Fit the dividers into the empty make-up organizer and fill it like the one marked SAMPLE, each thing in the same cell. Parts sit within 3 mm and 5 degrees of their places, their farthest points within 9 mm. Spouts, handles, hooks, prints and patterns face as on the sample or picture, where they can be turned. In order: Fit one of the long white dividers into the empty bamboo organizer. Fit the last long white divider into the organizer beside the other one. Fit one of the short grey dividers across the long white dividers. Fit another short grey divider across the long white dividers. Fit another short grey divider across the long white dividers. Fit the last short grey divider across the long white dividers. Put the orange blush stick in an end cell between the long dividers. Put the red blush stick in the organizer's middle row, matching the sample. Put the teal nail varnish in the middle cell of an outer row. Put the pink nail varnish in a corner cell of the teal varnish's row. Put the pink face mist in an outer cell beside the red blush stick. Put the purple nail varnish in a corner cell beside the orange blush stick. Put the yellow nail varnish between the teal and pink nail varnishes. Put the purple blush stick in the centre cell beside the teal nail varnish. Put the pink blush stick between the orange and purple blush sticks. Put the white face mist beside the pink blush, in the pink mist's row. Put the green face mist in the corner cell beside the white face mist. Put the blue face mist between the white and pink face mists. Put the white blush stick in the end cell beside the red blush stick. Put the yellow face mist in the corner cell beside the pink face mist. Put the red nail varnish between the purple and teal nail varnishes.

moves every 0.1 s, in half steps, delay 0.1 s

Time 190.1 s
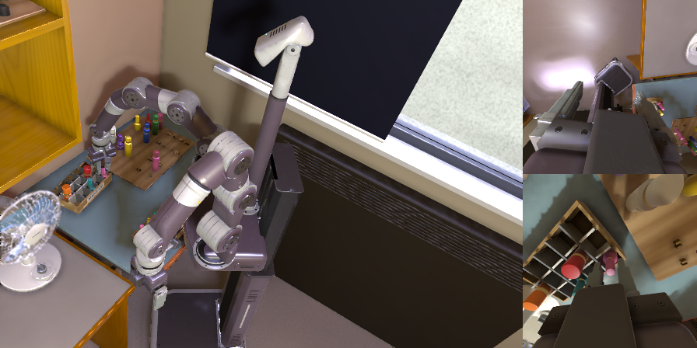C543 R410838565500600500578500563028e448723554 L484772399499600500432500573094e523669435

R540434522499500498503
R571448538
R597468552
R607480560
R611486563500500500504
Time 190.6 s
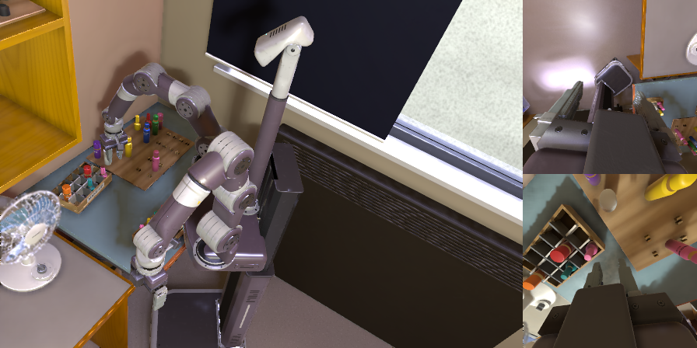C543 R420826572500600500578500563031e458709559 L485772398499600500432500573094e523669435

R611488563
R610488561501500497500
R602490556
R590494549
R562506534
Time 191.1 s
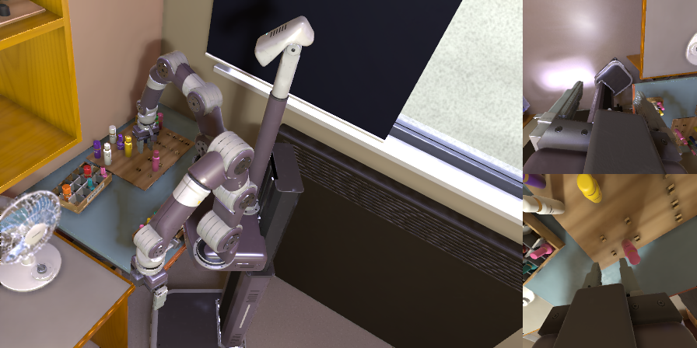C543 R450822590499600499578501563035e474701570 L485771399499600500432500573094e523669435

R534516516
R513512506
hold
hold
hold
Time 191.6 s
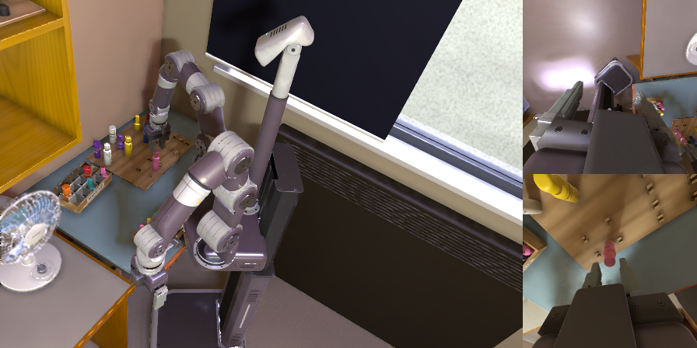C543 R459824595500600500578500563035e478702575 L485771399499600500432500573094e523669435

R502508499
R500516500
R500524500
R502526499
R500524500
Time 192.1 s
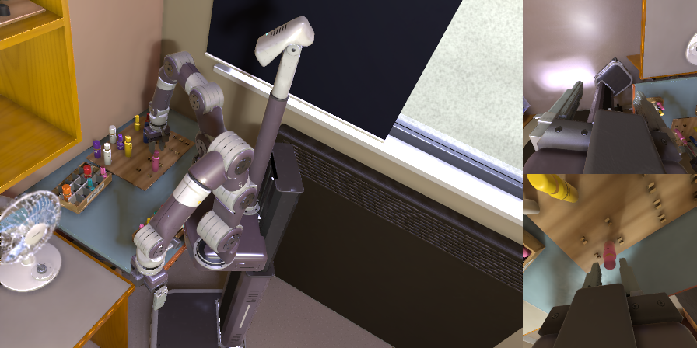C543 R459827595500600500578500563035e477705576 L485771399499600500432500573094e523669435

R502518499
R502508499
hold
hold
R502498499501500502480
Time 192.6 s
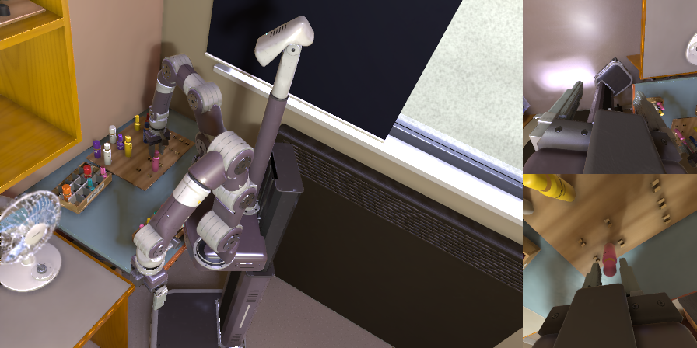C543 R459831595500600500578500563035e475708578 L485771399499600500432500573094e523669435

hold
R501498497500500500500
hold
hold
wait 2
R502480499
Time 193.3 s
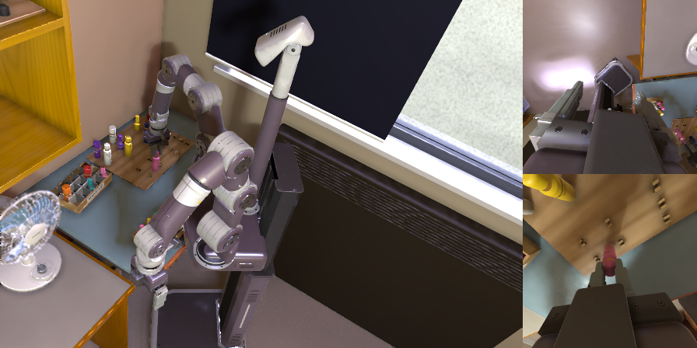C543 R459831595500600500578500563021e475708577 L485771399499600500432500573094e523669435

R499458498500496500500
R486438492500484500500
R469430484500466500500
R441438474500440500500
R419454466500418500500
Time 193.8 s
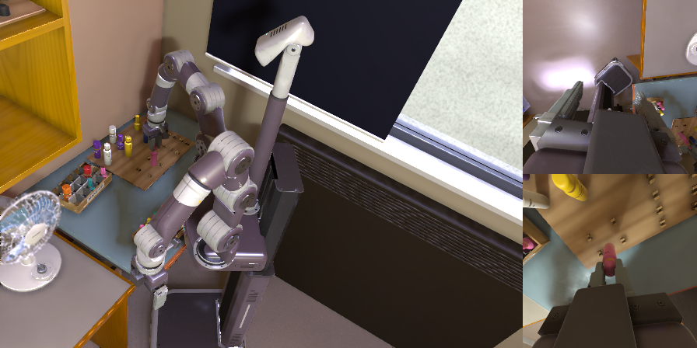C543 R455820593500600500569500572021e477699572 L485771399499600500432500573094e523669435

R409468461499408498500
R406474460500406500500
R407474462500406500500
R409474461500406500500
R409474461498406501500
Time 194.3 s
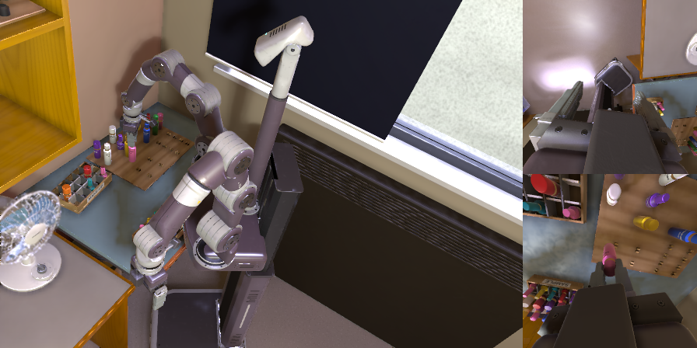C543 R433811584501600500496500600021e468697562 L484771399499600500432500573094e523669435

R409474461498406501500
R408474459501406502500
R409476461501406502500
R409480461498406501500
R410486462498408501500
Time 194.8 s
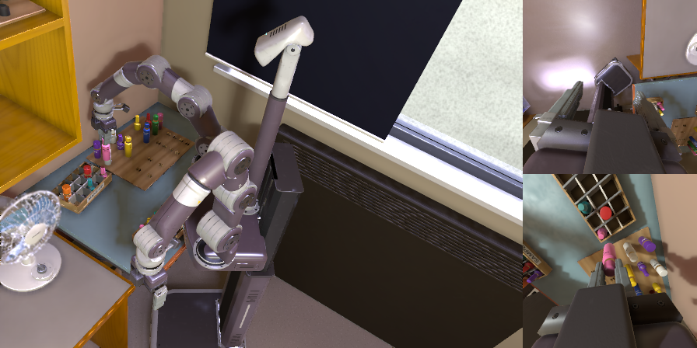C543 R409805573501600500422500562021e458702555 L485772399499600500432500573094e523669435

R410492462501408502500
R416502465501414502500
R445534476499442503500
R474564488499472503500
R495566496
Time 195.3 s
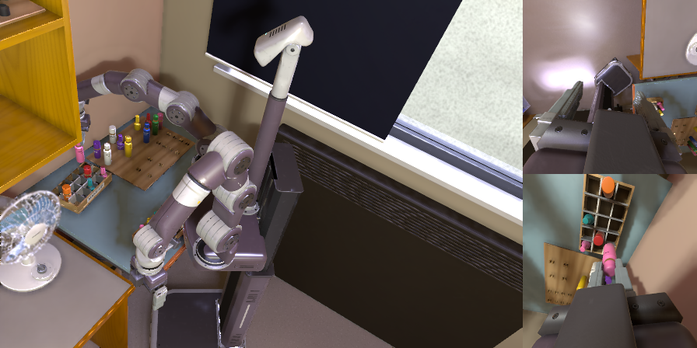C543 R387806564501600500400501492021e446715550 L484772398499600500432500573094e523669435

R502548499
R503524501
R503506501500500500500
hold
hold
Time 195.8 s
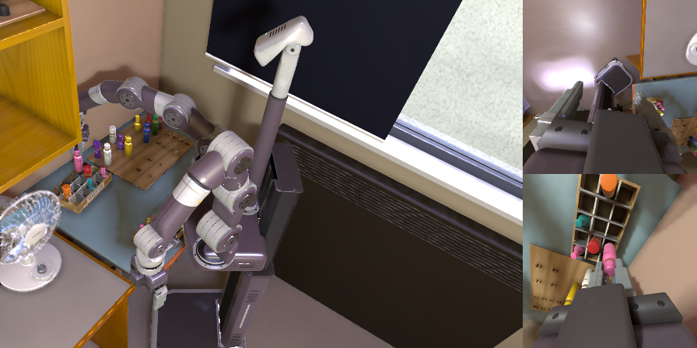C543 R386817563500600500401500488021e444722551 L485771399499600500432500573094e523669435

R502512499
R499526498
R499542498
R500548500
R503544501
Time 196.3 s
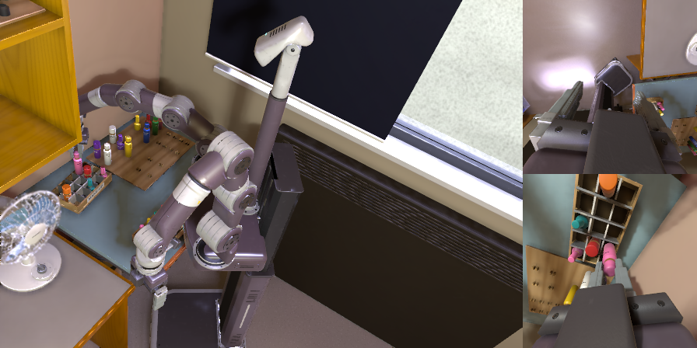C543 R386822563500600500401500488021e442726551 L485772399499600500432500573094e523669435

R503530501
R502516499
R503508498500500500514
R503502498
hold
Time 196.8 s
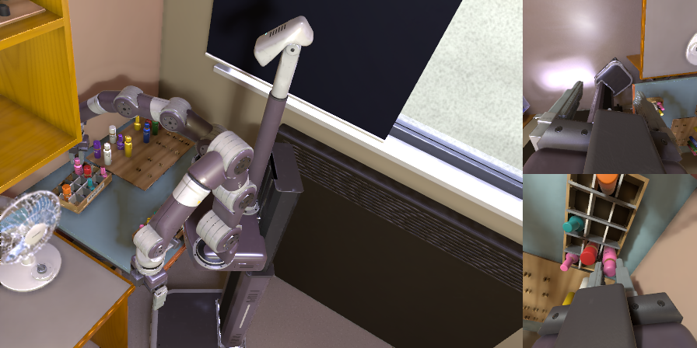C543 R386830563500600500401500488036e441732551 L485771399499600500432500573094e523669435

hold
hold
hold
hold
hold
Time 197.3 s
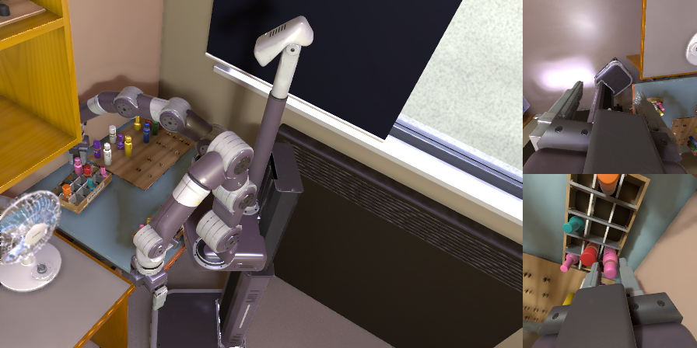C543 R386831563500600500401500488035e441732551 L485772399499600500432500573094e523669435

R502478499
R504456502
R516432511
R536422522500504500500
R564444542500506500500
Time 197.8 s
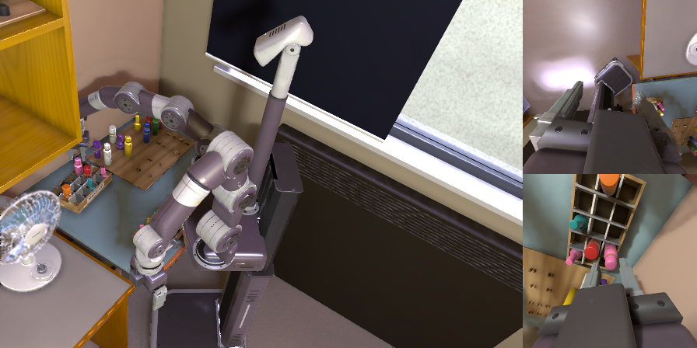C543 R387823564500600500401500488035e443725551 L484772399499600500432500573094e523669435

R592476560500508500497e542432537 Le499502498
R606502570499510498500
R608512574499510498500
R608518574501510497500
R606518570502510499500
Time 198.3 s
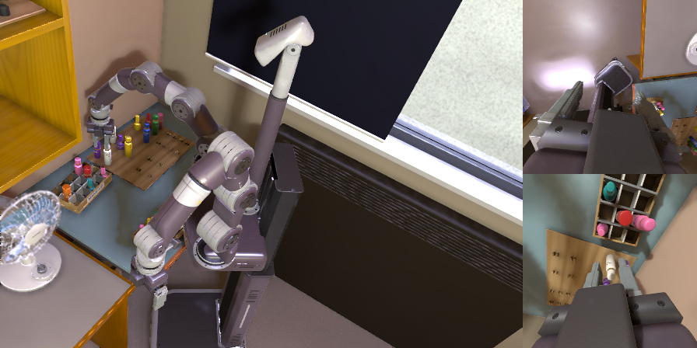C543 R409817580499600499400499496032e454709561 L485772399499600500432500573094e523669435

R601518566502510499500
R590516559500510500500
R569512546
R545508530502504499500
R523502514
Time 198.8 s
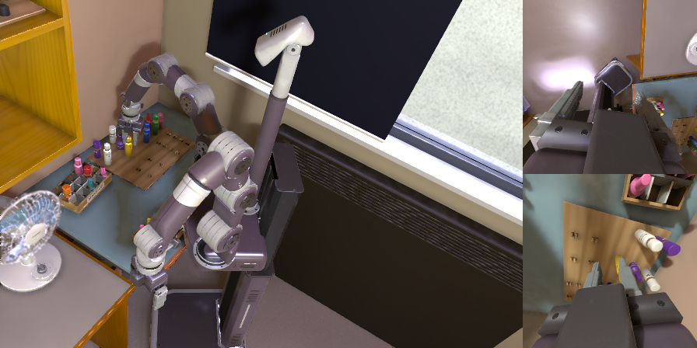C543 R432821596499600499400499504032e465707572 L485771399499600500432500573094e523669435

R508500505
hold
R502498499
B501499500
B505492500
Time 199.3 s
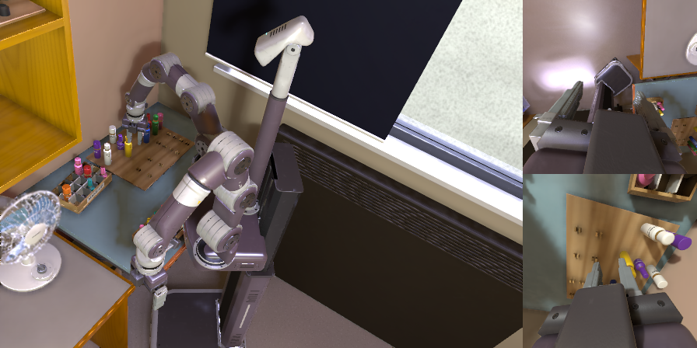C543 R435822598500600500400500505032e466707574 L485772399499600500432500573094e523669435

B513479500
B521467500
B526459501
B527458501
B523465500
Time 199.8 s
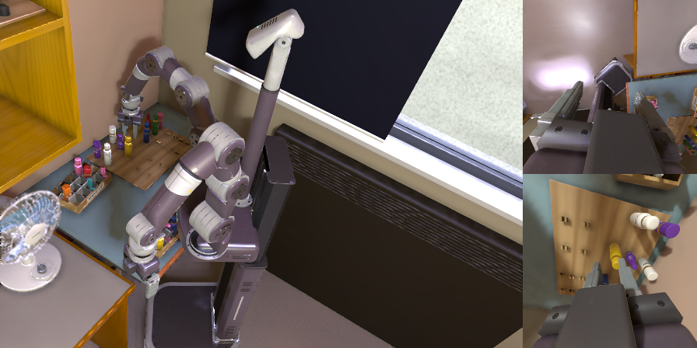C543 R426822609499600500400499505032e457707585 L476772409499600500432499573094e514669446

B515477500
hold
hold
hold
hold
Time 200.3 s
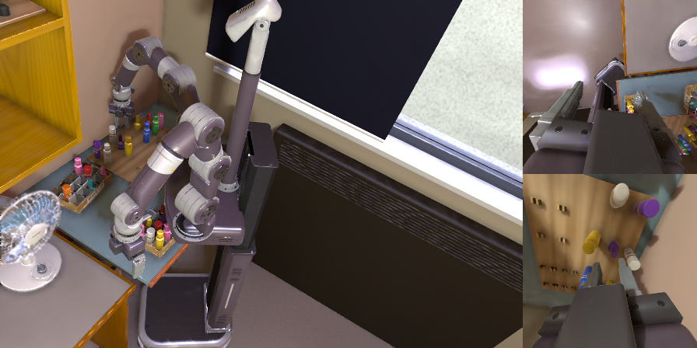C543 R418822618500600500400500505032e449706594 L468772419499600500431500573094e506669455

hold
hold
hold
hold
hold
